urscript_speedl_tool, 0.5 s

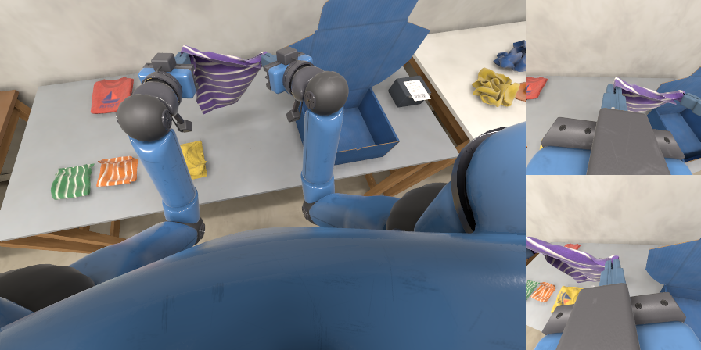R 11 370 472, -46 34 82, 87 0 49, 2. L -182 341 437, 4 28 96, 100 0 -4, 2. Base. Camera 1594, 0 92 40, 100 0 0

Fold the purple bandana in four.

speedl(in_tool([-0.014, 0.012, 0.030, 0.03, 0.00, -0.01]), a=5) # right
rq_move(246) # right
speedl(in_tool([-0.010, -0.009, 0.025, -0.04, -0.02, 0.01]), a=5) # left
rq_move(247) # left
set_base([0.000, 0.000, 0.000])
